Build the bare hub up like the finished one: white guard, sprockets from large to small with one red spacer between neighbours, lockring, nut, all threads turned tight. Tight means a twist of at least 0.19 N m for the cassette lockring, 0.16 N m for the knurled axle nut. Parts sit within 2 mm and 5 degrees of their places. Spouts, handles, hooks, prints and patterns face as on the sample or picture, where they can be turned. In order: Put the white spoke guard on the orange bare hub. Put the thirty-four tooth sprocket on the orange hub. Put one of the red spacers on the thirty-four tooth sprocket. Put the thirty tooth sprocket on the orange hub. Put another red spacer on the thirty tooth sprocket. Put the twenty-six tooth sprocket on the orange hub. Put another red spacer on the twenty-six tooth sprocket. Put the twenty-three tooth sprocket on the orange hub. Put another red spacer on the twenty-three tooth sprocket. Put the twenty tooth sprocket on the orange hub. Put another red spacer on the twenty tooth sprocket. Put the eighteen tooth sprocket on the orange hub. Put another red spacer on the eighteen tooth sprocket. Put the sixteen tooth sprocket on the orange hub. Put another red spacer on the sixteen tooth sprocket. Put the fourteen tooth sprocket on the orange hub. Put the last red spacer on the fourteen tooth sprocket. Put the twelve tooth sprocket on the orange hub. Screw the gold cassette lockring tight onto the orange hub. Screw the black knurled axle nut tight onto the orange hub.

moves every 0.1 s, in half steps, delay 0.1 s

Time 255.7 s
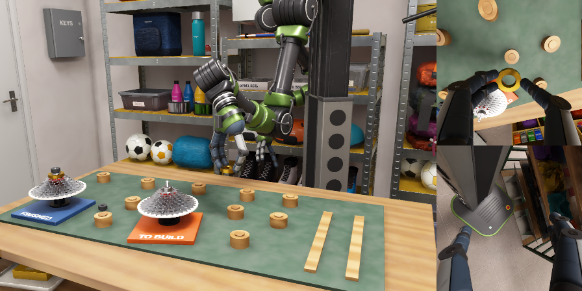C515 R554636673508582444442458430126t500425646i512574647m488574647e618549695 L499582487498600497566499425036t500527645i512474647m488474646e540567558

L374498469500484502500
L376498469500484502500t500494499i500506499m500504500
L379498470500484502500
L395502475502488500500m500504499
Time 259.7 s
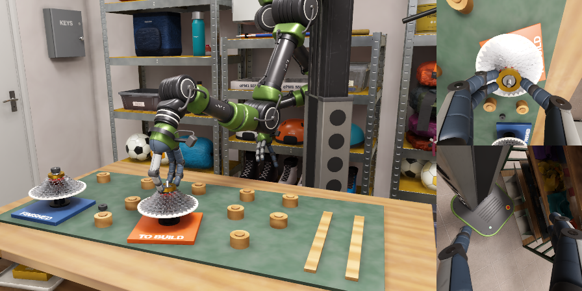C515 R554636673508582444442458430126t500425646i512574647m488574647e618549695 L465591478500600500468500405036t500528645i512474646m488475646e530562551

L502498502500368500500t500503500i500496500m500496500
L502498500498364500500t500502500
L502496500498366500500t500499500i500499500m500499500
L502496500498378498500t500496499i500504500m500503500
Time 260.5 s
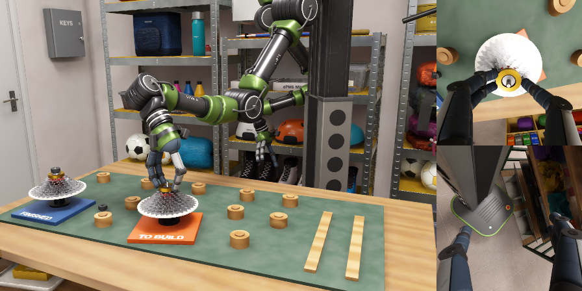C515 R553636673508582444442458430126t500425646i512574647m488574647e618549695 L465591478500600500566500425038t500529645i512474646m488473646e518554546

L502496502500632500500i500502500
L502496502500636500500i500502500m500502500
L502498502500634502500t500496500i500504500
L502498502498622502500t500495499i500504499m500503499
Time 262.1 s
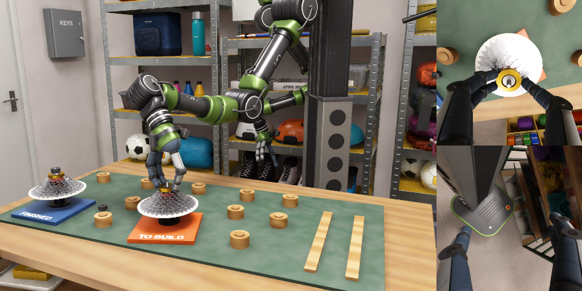C515 R553636673508582444442458430126t500425646i512574647m488574647e618549695 L465591478500600500566501424039t500529645i512473646m488473646e519553545

L502498502500632500500t500495499i500504500m500504500
L502496502498636500500i500504499
L502496502498634502500t500495499i500504499m500503499
L502496502498622502500i500505499m500504499
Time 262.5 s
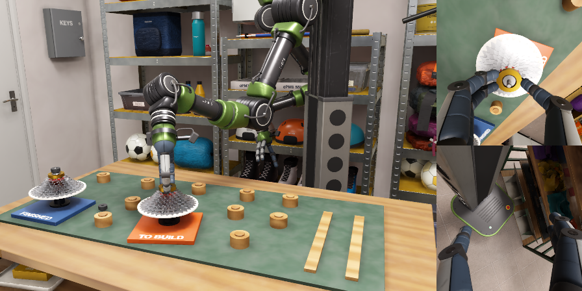C515 R553636673508582444442458430126t500425646i512574647m488574647e618549695 L465591478501600501491501400036t500528645i512475646m488476646e527560551

L502496500498594502500t500496499i500503499m500503499
L502496500500520502500t500499500i500501500m500501500
L502496500500442502500t500501500i500499500m500499500
L502496502500388502500t500503500i500498500m500498500
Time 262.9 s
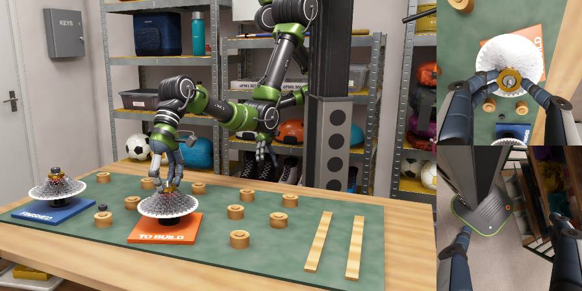C515 R554636673508582444442458430126t500425646i512574647m488574647e618549695 L465591478500600501468501405037t500529645i512474646m488475646e530562551

L502498502498368500500t500504500i500496500m500496500
L502498502498364500500m500497500
L502496500498366500500t500496500i500502500m500501500
L502496500498380500500t500497500i500503500
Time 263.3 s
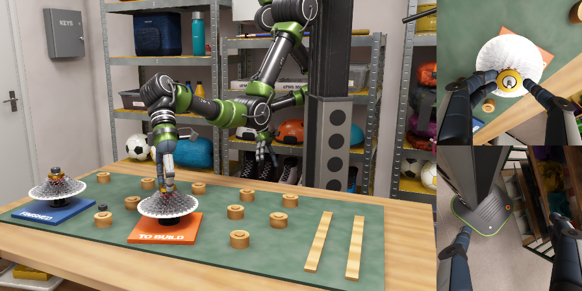C515 R553636673508582444442458430126t500425646i512574647m488574647e618549695 L466591478500600500546501411043t500532645i512471646m488472646e521556548

L502496500498406498500t500494499i500505499m500505499
L502498502500482498500t500499500i500500501m500500501
L502498502500558500500t500497500i500502500m500502500
L502498502502612500500t500494499i500504499m500505499
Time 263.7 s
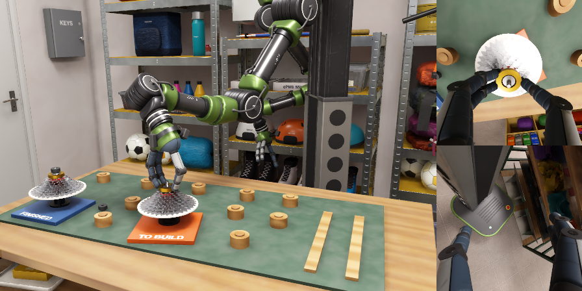C515 R553636673508582444442458430126t500425646i512574647m488574647e618549695 L465591478500600500565500424038t500529645i512474647m488474647e518553546

L502496502500632502500
L502496502500636502500t500492498i500506499m500506499
L500496502498634502500t500492498i500505499
L500496502498620502500
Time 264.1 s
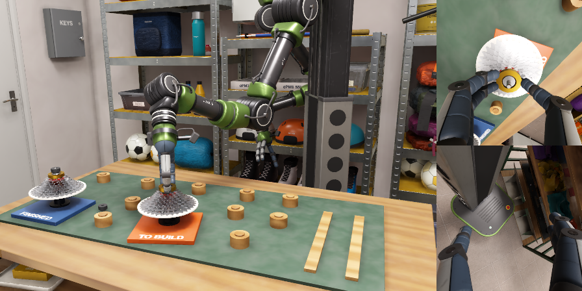C515 R554636673508582444442458430126t500425646i512574647m488574647e618549695 L466591478501600501491501400035t500528645i512476646m488475647e528560551

L500496502498594502500t500494499i500503499m500504499
L502496502500520502500t500498500i500501500m500501500
L502496502500442502500t500501500i500499500m500499500
L502498502500388500500t500502500i500498500m500498500
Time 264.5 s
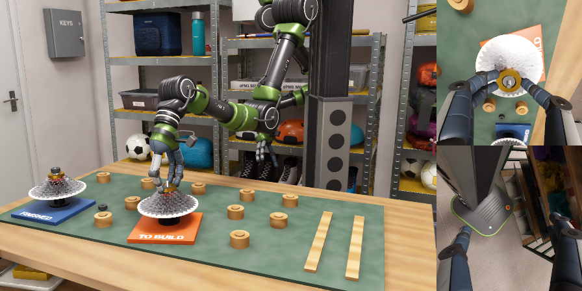C515 R554636673508582444442458430126t500425646i512574647m488574647e618549695 L466591478500600501468501405037t500528645i512475646m488474647e530562551

L500498502498368500500t500504500i500496500m500497500
L500498502498364500500
L500496500498364500500t500496500i500501500m500502500
L502496500498378498500t500496499i500503499m500504499
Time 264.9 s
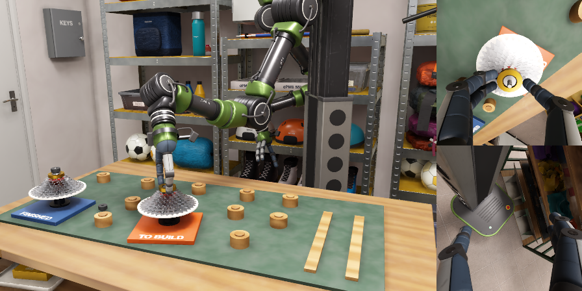C515 R553636673508582444442458430126t500425646i512574647m488574647e618549695 L465591478499600501546501411042t500531645i512472646m488472647e521556548

L504496501498398498500t500493499i500506499m500506499
L504496501498436498500t500493498i500507499m500507498
L504496501500468500500i500506499m500505499
Lt500496499i500504499m500503499
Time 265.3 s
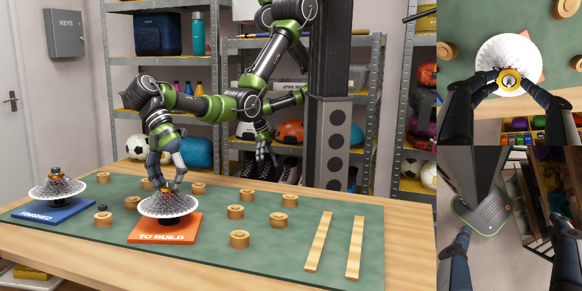C515 R553636673508582444442458430126t500425646i512574647m488574647e618549695 L465591478500600500581500442035t500527645i512475646m488475646e516551543

hold
hold
L502498502500546500500i500505499
L502498502500592500500
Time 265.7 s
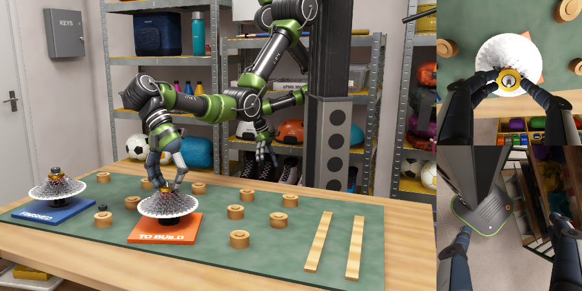C515 R553636673508582444442458430126t500425646i512574647m488574647e618549695 L465591478500600500578500438035t500527645i512474646m488475646e516551544

L501498504500626500500
L504498503498634500500
L504498503498636502500t500495499i500506499m500504499
L504498503498634502500
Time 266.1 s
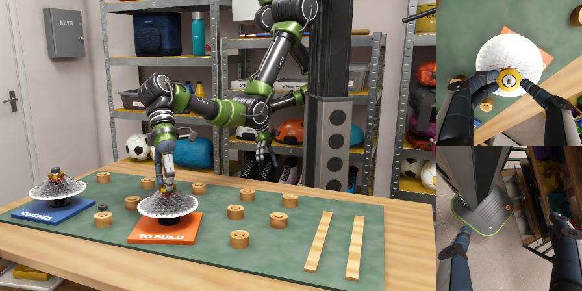C515 R553636673508582444442458430126t500425646i512574647m488574647e618549695 L465591478501600501511501401035t500527645i512475646m488475646e525559550

L504498501500622502500t500494499m500505499
L502498500500594502500t500495499i500505499m500503499
L502498500500520502500t500498500i500502500m500501500
L502498500500442502500t500501500i500499500m500499500
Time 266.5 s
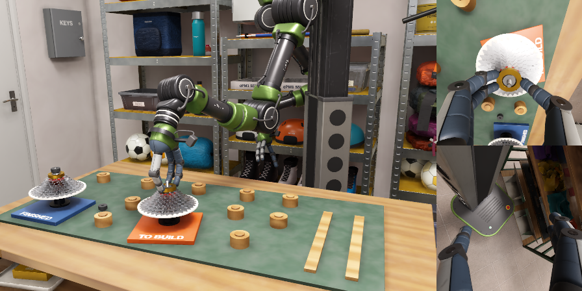C515 R553636673508582444442458430126t500425646i512574647m488574647e618549695 L465591478500600500457500410035t500527645i512475647m488475646e531562551

L502498502500388500500t500503500i500498500m500498500
L502498502500368500500t500503500i500497500m500497500
L502498502498364500500i500497500
L502496500498366500500i500501500m500500501
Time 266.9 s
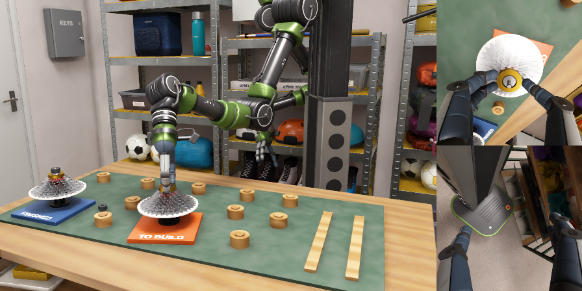C515 R553636673508582444442458430126t500425646i512574647m488574647e618549695 L466591478500600501527501404041t500530645i512472647m488473646e524558549

L502496500498380498500t500497500i500504500m500503500
L502496500498406498500t500493499i500507499m500506499
L502498502500482500500t500492499i500506499m500506499
L502498502500558500500t500493499i500506499m500506499
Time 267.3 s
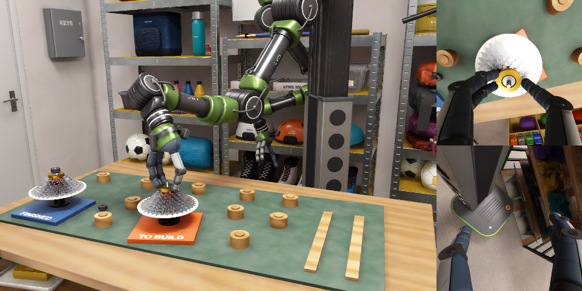C515 R553636673508582444442458430126t500425646i512574647m488574647e618549695 L465591478500600500574500433036t500528645i512475646m488475646e517552544

L502498502500612500500m500507499
L502498502500632500500t500493499
L502498502500636502500m500506499
L500498500500634502500
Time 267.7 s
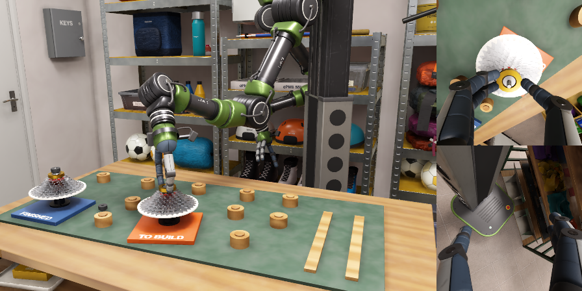C515 R554636673508582444442458430126t500425646i512574647m488574647e618549695 L465591478501600501511501401035t500528645i512476647m488476647e525559550

L500498500498620502500
L500498502498594502500t500495499i500503499m500503499
L502498502498518502500t500499500i500501500m500501500
L502498502500442500500t500501500i500499500m500499500
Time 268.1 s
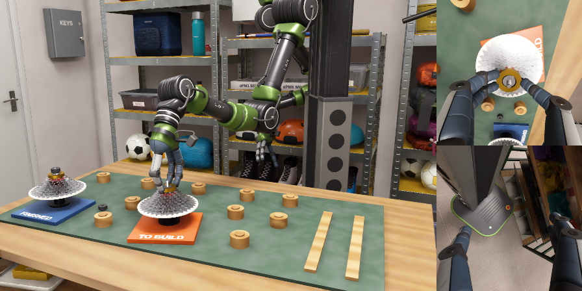C515 R554636673508582444442458430126t500425646i512574647m488574647e618549695 L465591478500600500457500410036t500528645i512476647m488475647e531562551

L502498502500388500500t500503500i500498500m500498500
L500498502500368500500t500504500i500496500m500497500
L500498500498364500500t500504500m500497500
L502496500498364500500t500496500i500501500m500502500
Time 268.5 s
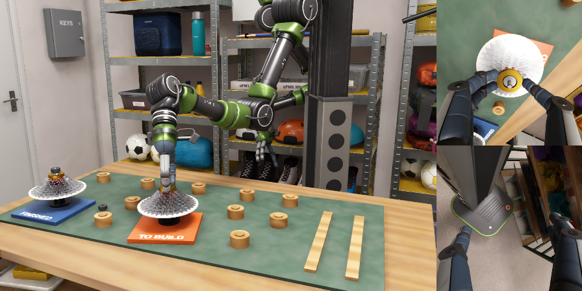C515 R553636673508582444442458430126t500425646i512574647m488574647e618549695 L465591478500600501527501404042t500532645i512473647m488472647e524558549

L502496500498378498500t500496499i500504499m500504499
L504496501498406498500t500493499i500507499m500507499
L502496500500482498500t500497500i500501500m500501500
L502496500500558500500t500498500i500502500m500502500
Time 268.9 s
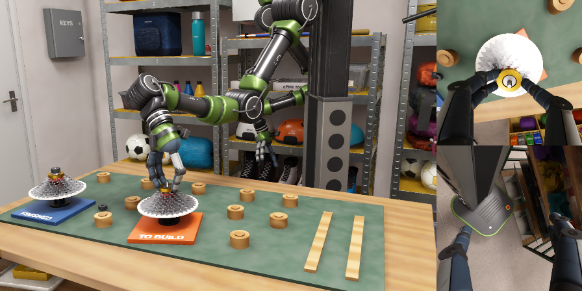C515 R553636673508582444442458430126t500425646i512574647m488574647e618549695 L465591478500600500574500433036t500528645i512475647m488475647e517552544

L502496502500612500500t500495499i500504499m500504499
L504498503500632500500i500506499
L504498503498636502500i500506498
L504498501498634502500t500494499i500507498m500504499
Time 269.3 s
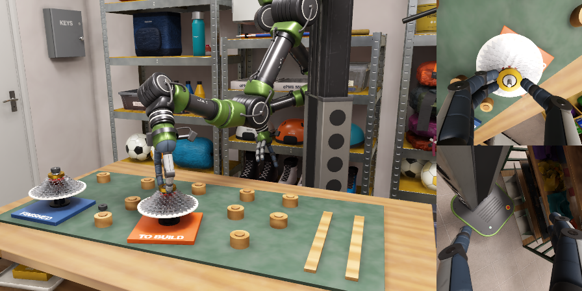C515 R553636673508582444442458430126t500425646i512574647m488574647e618549695 L465591478501600501511501401036t500528645i512474647m488476647e525559550

L504496501498622502500
L504496501498594502500t500495499i500505499m500503499
L504498501500520502500t500499500i500502500m500501500
L502498500500442502500t500501500i500499500m500499500
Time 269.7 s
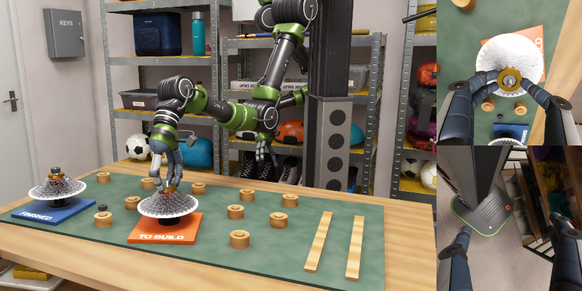C515 R553636673508582444442458430126t500425646i512574647m488574647e618549695 L465591478500600500457500410036t500528645i512474647m488475647e531562552

L502498500500388500500t500503500i500498500m500498500
L502496500500370500500t500503500i500496500m500497500
L502498500498366500500t500503500m500497500
L500496502498366500500t500499500i500501500m500501500
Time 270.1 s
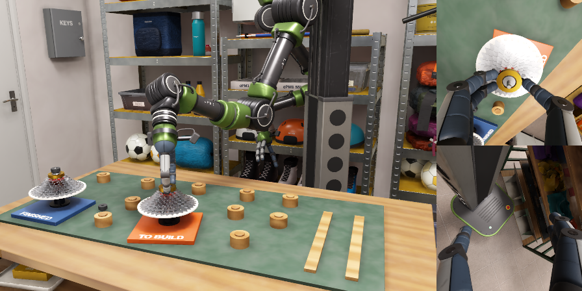C515 R553636673508582444442458430126t500425646i512574647m488574647e618549695 L466591478500600501527501404042t500531645i512471647m488472647e524558549

L500496502498378500500t500496499i500505499m500505499
L502496500498406500500t500492499i500508499m500508499
L502498500500482500500t500492499
L502498502500558500500t500493499i500505499m500506499
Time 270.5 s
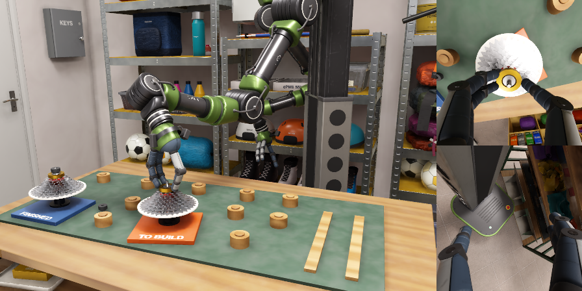C515 R553636673508582444442458430126t500425646i512574647m488574647e618549695 L465591478500600500574500433036t500528645i512475646m488475646e517552544

L502498502500612500500t500493499i500506499m500507499
L502498502500632500500
L502498502500636500500
L502498502498634500500m500506498
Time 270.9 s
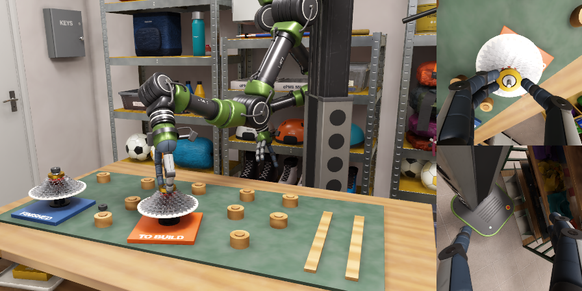C515 R554636673508582444442458430126t500425646i512574647m488574647e618549695 L465591478500600501512501401035t500529645i512476646m488476647e525559550

L502498502498622502500
L502498500498594502500t500495499i500503499m500504499
L502498500500520502500t500498500i500501500m500501500
L502498500500442502500t500501500i500499500m500499500
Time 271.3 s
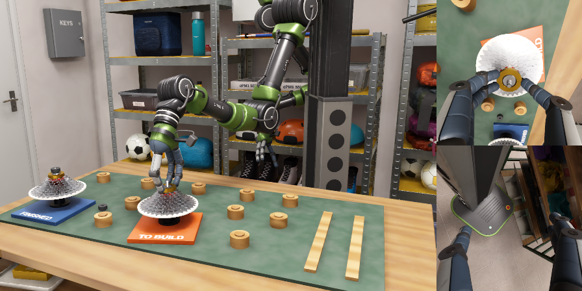C515 R554636673508582444442458430126t500425646i512574647m488574647e618549695 L465591478501600500457500410036t500529645i512476647m488476647e531562551

L502498502500388502500t500502500i500498500m500498500
L500498502500370502500t500504500i500496500m500497500
L500498500498364500500t500504500i500496500
L500496500498366498500t500496500i500501500m500502500
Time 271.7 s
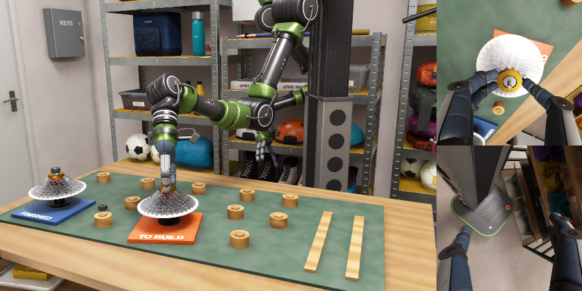C515 R553636673508582444442458430126t500425646i512574647m488574647e618549695 L465591478499600501527501404042t500532645i512473647m488473647e524558549

L502496500498378498500t500496499i500503499m500503499
L502496500498398498500t500497500i500503500m500502500
L502496500498434500500i500501500m500502500
Lt500496499i500503499m500504499
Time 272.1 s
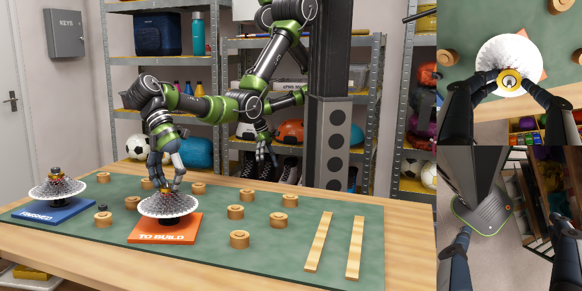C515 R553636673508582444442458430126t500425646i512574647m488574647e618549695 L465591478500600500579500439038t500529645i512474647m488474647e516551544

Lt500493498i500506498m500506498
hold
Lt500496499i500504499m500504499
L504496503500508500500
L502498502502546500500
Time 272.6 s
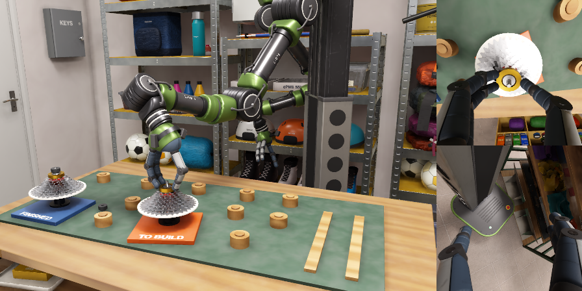C515 R553636673508582444442458430126t500425646i512574647m488574647e618549695 L465591478500600500581500442035t500527645i512475646m488476646e516551543

L502498502502590500500
L504498503500622500500
L504498503498632500500
L504498503498634502500t500495499i500505499m500504499
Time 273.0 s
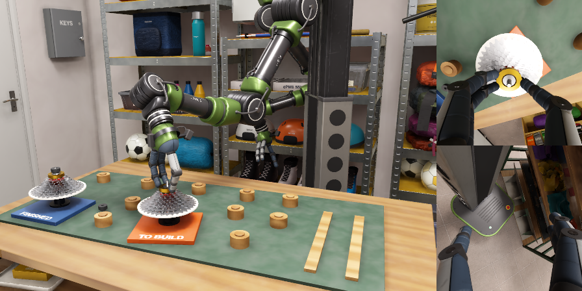C515 R553636673508582444442458430126t500425646i512574647m488574647e618549695 L465591478500600501541501409035t500527645i512475646m488476646e523557549

L504498503500634502500i500506499m500505499
L504498503500622502500t500494499
L504498501498594502500t500495499i500504499m500504499
L504498501500518502500t500498500i500501500m500501500
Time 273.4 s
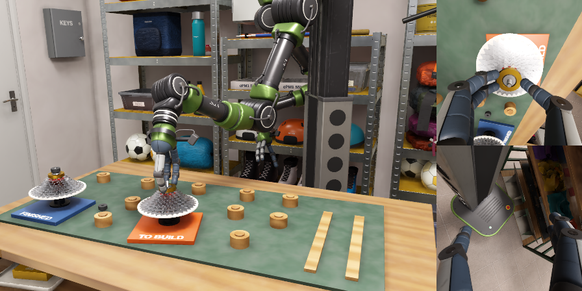C515 R553636673508582444442458430126t500425646i512574647m488574647e618549695 L465591478501600500465501406034t500527645i512475646m488476646e531562551

L504498501500442502500t500501500i500499500m500499500
L502498500500388500500t500502500i500497500m500498500
L502498500500368500500t500503500i500496500m500496500
L502498502500364500500m500497500
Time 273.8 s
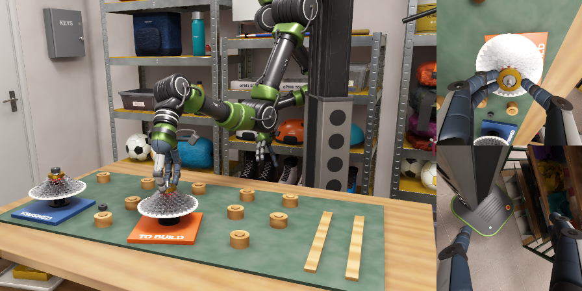C515 R553636673508582444442458430126t500425646i512574647m488574647e618549695 L465591478500600501496501400038t500529645i512474646m488474646e526560550

L502498502498366500500i500499500m500501500
L502496500498378498500t500497500i500503500m500504500
L502496500498406498500t500493499i500506499m500507499
L502496500500482500500t500492499i500507499m500506499
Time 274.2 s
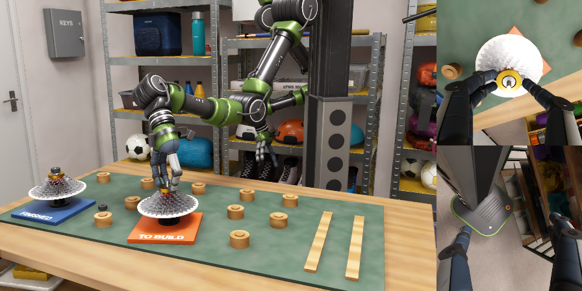C515 R553636673508582444442458430126t500425646i512574647m488574647e618549695 L466591478500600500568500427039t500529645i512473646m488474647e517552545

L502498502500558500500t500494499
L502498502500612500500t500496500i500503500
L502498502500632500500m500506499
L502498502500636500500t500495499i500504500
